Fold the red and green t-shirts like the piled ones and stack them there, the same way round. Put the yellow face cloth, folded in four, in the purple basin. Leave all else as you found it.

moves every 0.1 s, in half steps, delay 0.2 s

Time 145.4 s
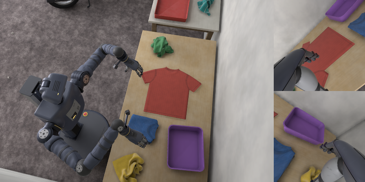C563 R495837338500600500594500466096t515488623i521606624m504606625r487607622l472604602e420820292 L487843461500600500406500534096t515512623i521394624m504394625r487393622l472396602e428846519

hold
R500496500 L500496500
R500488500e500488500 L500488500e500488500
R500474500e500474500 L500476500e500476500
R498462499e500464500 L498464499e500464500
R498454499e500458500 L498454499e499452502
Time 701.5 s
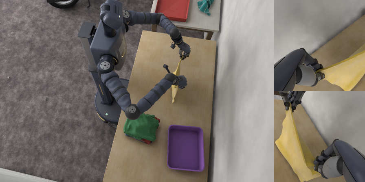C563 R565836435493599508592503538000t514538625i521550625m503552626r487547622l473549610e489793365 L579836491492599490405496532000t514460624i521447626m504450625r487454622l472451610e540821575

R452478511497500505500 L452478511501500505500
R451480513497500505500 L452478511503500506500
R449482512496500507500 L449480512503500506500e504480509
R447484511498500508500 L447484511503502506500e504466516
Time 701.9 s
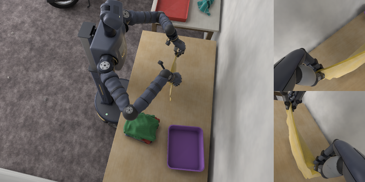C563 R555831438490599507592506539000t514538625i521550625m503552626r487547622l473549610e486790363 L568830493490599490406493532000t514460624i521447626m504450625r487454622l472451610e540819577

R449488512499500506500 L452488511503502506500e503462523
R457490510497500505500 L456490511501500505500e501464522
R468494507497500505500 L467494509501500505500e501470514
R478496506 L478498506501500505500e500478512
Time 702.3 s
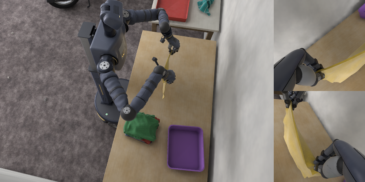C563 R544827440486599505592511538000t514538625i521550625m503552626r487547622l473549610e483788362 L557827496486599493406489533000t514460624i521447626m504450625r487454622l472451610e541813580

R489498503 L489498503
hold
hold
hold
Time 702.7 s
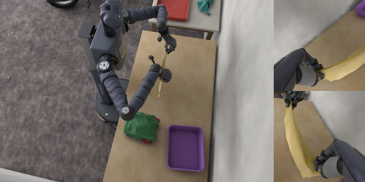C563 R539826441484599504591513538000t514538625i521550625m503552626r487547622l473549610e482787361 L552826497483598493406486532000t514460624i521447626m504450625r487454622l472451610e541808582

hold
R498500499
hold
hold
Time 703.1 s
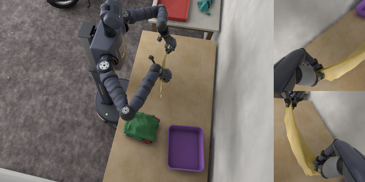C563 R539826442484599504591513538000t514538625i521550625m503552626r487547622l473549610e482787361 L552826497483598493406486532000t514460624i521447626m504450625r487454622l472451610e541808583

hold
hold
hold
hold
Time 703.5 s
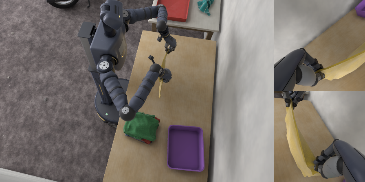C563 R538826441484599504591513538000t514538625i521550625m503552626r487547622l473549610e482787361 L552826497483598493406486532000t514460624i521447626m504450625r487454622l472451610e541808582

hold
R500500500
hold
hold
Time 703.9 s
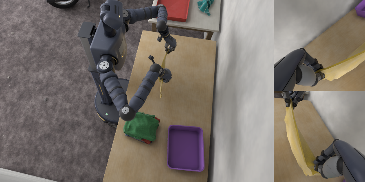C563 R538826441484599504591513538000t514538625i521550625m503552626r487547622l473549610e482787361 L552826497483598493406486532000t514460624i521447626m504450625r487454622l472451610e541808582

hold
hold
hold
R505504499 L504504500
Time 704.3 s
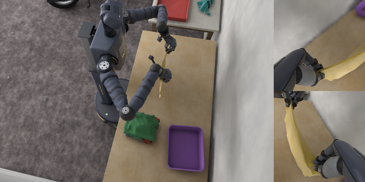C563 R539826441484599504591513538000t514538625i521550625m503552626r487547622l473549610e482787361 L552826497483598493406486532000t514460624i521447626m504450625r487454622l472451610e541808582

R511508497 L510508499
R516512496 L518512497499500497500
R522514494501500498500 L524516495
R530516492 L528518496499502497500
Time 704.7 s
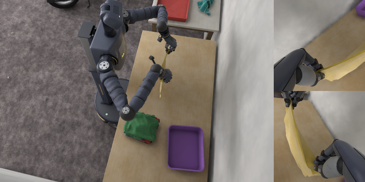C563 R540827441484599504591513538000t514538625i521550625m503552626r487547622l473549610e483787362 L553827497483598493406486532000t514460624i521447626m504450625r487454622l472451610e541808583

R534518490501500498500 L532518493498502496500
R536516491502500497500e507506504 L536516494498500496500
R535514492e509500505 L536514494498500496500
R536510491502500497500 L536512494499500495500
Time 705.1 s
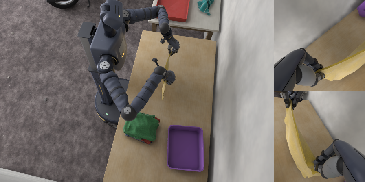C563 R546831440485599505591512538000t514538625i521550625m503552626r487547622l473549610e484789362 L559830495485599492406488533000t514460624i521447626m504450625r487454622l472451610e540810583

R537508492503500495500 L539508493
R538508490 L538506490499500495500
R538506490500500496500 L538506490499500495500
R538506490501500494500 L537508492498500496500
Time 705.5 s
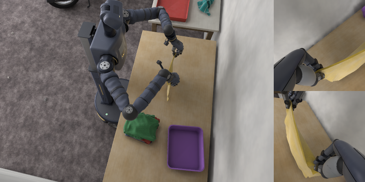C563 R553833438487599506592510539000t514538625i521550625m503552626r487547622l473549610e486790363 L566833494488599491406491533000t514460624i521447626m504450625r487454622l472451610e540812582

R537508492501500494500 L539508493499500495500
R538508490502500497500 L539508493499500495500
R538508490502500497500 L537508492
R538510490500500496500 L537510492498500496500
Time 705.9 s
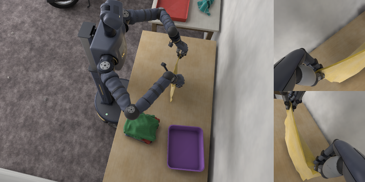C563 R562835436491599508592506539000t514538625i521550625m503552626r487547622l473549610e489792365 L576835492491599490406495533000t514460624i521447626m504450625r487454622l472451610e541813580

R537510492500500496500 L537508492499500495500
R535508492502500497500 L535508492499500495500
R527506493502500497500 L529506494
R520504493 L521504496
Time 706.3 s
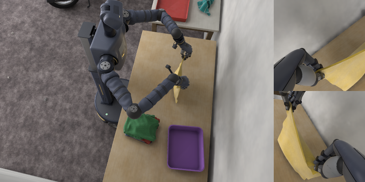C563 R571837434493599509592503539000t514538625i521550625m503552626r487547622l473549610e492794367 L584837490494599489406498533000t514460624i521447626m504450625r487454622l472451610e542814577

R514502496499500497500 L514502496499500497500
R507502500 L507502500
L502500501
hold
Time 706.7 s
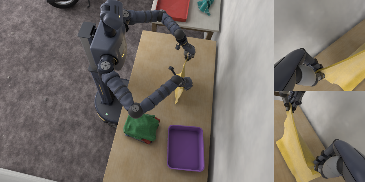C563 R576838433495599509592501539000t514538625i521550625m503552626r487547622l473549610e494795368 L589838488495599489406500534000t514460624i521447626m504450625r487454622l472451610e542814575

hold
hold
L500500500
hold
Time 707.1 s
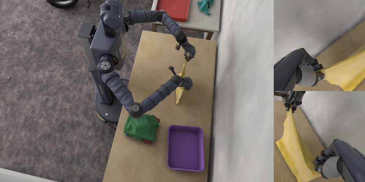C563 R576839433495599509592501539000t514538625i521550625m503552626r487547622l473549610e494795368 L590838488496599489406500534000t514460624i521447626m504450625r487454622l472451610e542814575

hold
hold
hold
hold
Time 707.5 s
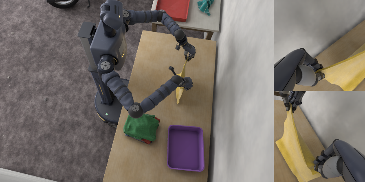C563 R576839433495599509592501539000t514538625i521550625m503552626r487547622l473549610e494795368 L590838488496599489406500533000t514460624i521447626m504450625r487454622l472451610e542814575

hold
hold
hold
hold
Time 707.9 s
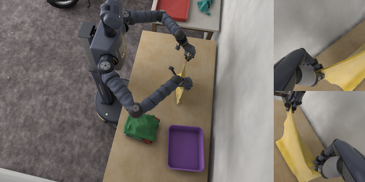C563 R576839433495599509592501539000t514538625i521550625m503552626r487547622l473549610e494795368 L590838488496599489406500533000t514460624i521447626m504450625r487454622l472451610e542814575

hold
hold
hold
R505504499 L504504500
R511508497 L510508499500498500500
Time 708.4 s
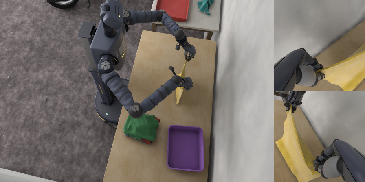C563 R576839433495599509592501539000t514538625i521550625m503552626r487547622l473549610e494795368 L590838488496599489406500534000t514460624i521447626m504450625r487454622l472451610e542814575

R519514495e509500508 L515514497
R525518494501498498500e513504510 L518520497500498500500
R530522492e511506509 L522524494500496500500
R533526491501498498500e515512514 L526528495500496500500e504506489
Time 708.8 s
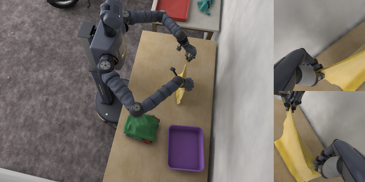C563 R579841432495599509592501539000t514538625i521550625m503552626r487547622l473549610e495795369 L592840488496599488405500532000t514460624i521447626m504450625r487454622l472451610e542815574

R536524491501496498500 L528526496500496500500
R533528491500496500500 L526528495500496500500
R533528491500496500500 L526528495500496500500
R533528491 L526528495498496499500
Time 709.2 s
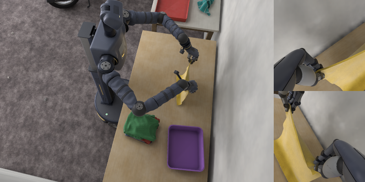C563 R587846430496599510591500542000t514538625i521549625m503552626r487547622l473549610e498798372 L598846486496599488404500530000t514460624i521447626m504450625r487454622l472451610e543816572

R534528490498496499500 L526528495499496497500
R533528491498496499500 L527528493499496497500
R533528491498496499500 L527528493499496497500
R534528490498496499500 L526530492499496497500
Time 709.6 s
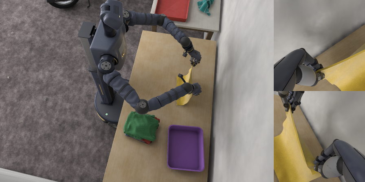C563 R594853428495599510590500545000t514538625i521549625m503552626r487547622l473549610e503801377 L604853485497599488404500527000t514460624i521447626m504450625r487454622l472451610e543819568

R532530489499494497500 L523530493500496496500
R528530491499494497500 L520530493500496493500
R526534492499494497500 L514534492498496492500
R524536491498494496500 L509538493498494487500
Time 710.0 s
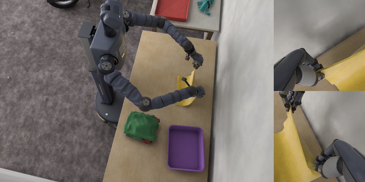C563 R601859426496599509588500548000t514538625i521549625m503552626r487547622l473549610e507805382 L609859483500599488403503524000t514460624i521447626m504450625r487454622l472451610e543821564

R518540490499492495500 L502538492498490483500
R511536490500492493500 L498536492499490478500
R492528490500494493500 L484530495498492476500e482528510
R475518495500494496500 L469522498499494474500
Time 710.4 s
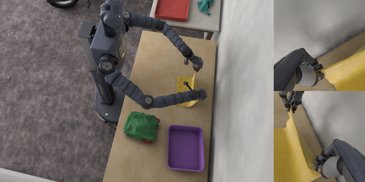C563 R606866424497600508585498552000t514538625i521549625m503552626r487547622l473549610e511810388 L611866482508599487403511519000t514459624i521447626m504450625r487454622l472451610e541826562

R459516499499496497500e468504463 L454516503499494474500
R451514501499496497500e463500457 L446516505499496474500
R451516501499496497500 L450520506498496476500
R457520502498496499500 L456524504500496477500
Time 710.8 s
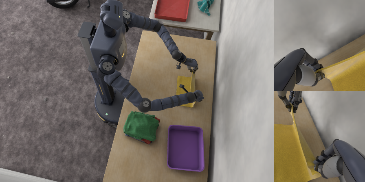C563 R601872423501600508583495556000t514538625i521549625m503552626r487547622l473549610e507813384 L606872481527595486405529514000t514459624i521447627m504450625r487454622l472451610e537833566

R461526503498496499500 L460528504499496478500
R462528501498496499500 L462530505499496478500
R465532500 L465532505501498479500
R468532500500498500500 L467532504499500481500
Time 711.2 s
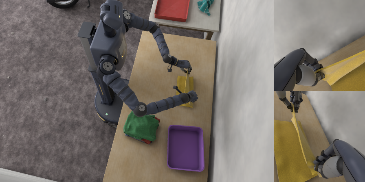C563 R591877424502600507581494558000t514538625i521549625m503552626r487547622l473549610e500814378 L596877482546588486413548511000t514459624i521447627m504450625r487454622l472451610e529841569

R473530498 L472530504499500486500e478520506
R478528498 L477530503500500488500e483514502
R484522500 L486522504499500490500e486512501
R489516498 L491518504499500495500e490510501
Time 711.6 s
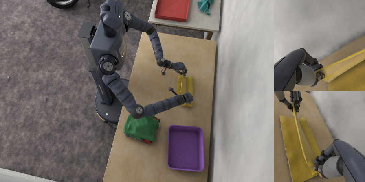C563 R585883425503600507580494559000t514538625i521549625m503552626r487547622l473549610e495817375 L589883483557581486419558510000t514459624i521447627m504450625r487454622l472451610e523847570

R494508499 L496508502
hold
L501500503
hold
